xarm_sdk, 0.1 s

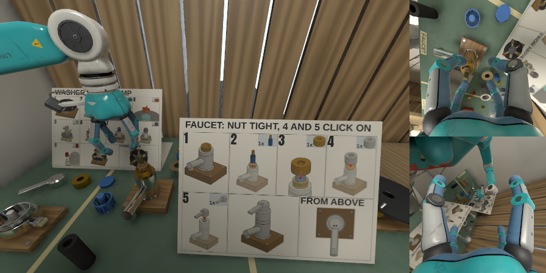R 322 -104 560, -23 87 -43, 93 33 18, 126, tips 0 -73 123, 72 0 123, 0 72 123, -72 0 123. L 376 321 195, 1 0 -100, 9 100 0, 55, tips 0 34 123, 34 0 123, 0 -34 123, -34 0 123. Base. Camera 161 30 396, 80 28 -52, 33 -94 0
right.set_servo_cartesian([321.8, -104.5, 559.7, 157.1, -62.3, 130.3])
right.set_gripper_position(850)
right.move_thumb(0.0, -72.5, 123.2)
right.move_index(72.4, 0.0, 123.3)
right.move_middle(0.0, 72.4, 123.3)
right.move_ring(-72.4, 0.0, 123.3)
left.set_servo_cartesian([376.2, 321.3, 195.4, 179.9, 0.4, 174.7])
left.set_gripper_position(369)
left.move_thumb(0.0, 33.8, 123.1)
left.move_index(34.3, 0.0, 123.2)
left.move_middle(0.0, -34.4, 123.2)
left.move_ring(-34.1, 0.0, 122.8)
base.move(0.0, 0.0, 0.0)

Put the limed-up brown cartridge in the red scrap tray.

right.set_servo_cartesian([321.8, -104.5, 559.8, 157.0, -62.3, 130.4])
left.set_servo_cartesian([375.2, 285.7, 193.0, 180.0, 0.3, 174.8])
left.set_gripper_position(374)
left.move_thumb(0.0, 33.5, 123.2)
left.move_index(34.1, 0.0, 123.2)
left.move_middle(0.0, -34.8, 123.0)
left.move_ring(-33.7, 0.0, 123.6)
